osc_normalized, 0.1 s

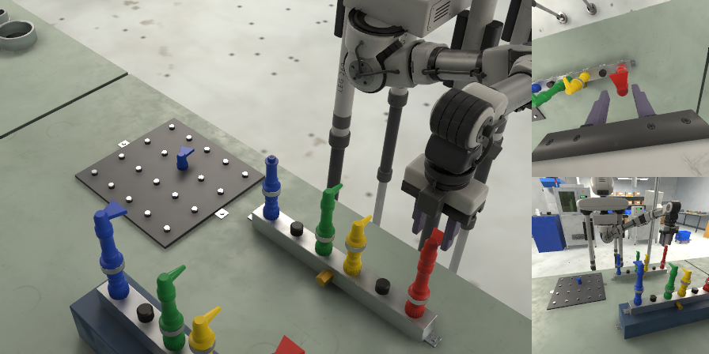R 592 367 229, -1 0 -100, -1 100 0, 40. Base. Camera 1262 645 966, -54 -51 -67, -69 73 0

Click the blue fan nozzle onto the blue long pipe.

[0.001, -0.051, 0.084, 0.001, -0.001, 0.008, 0.27, 0.000, 0.000, 0.000]
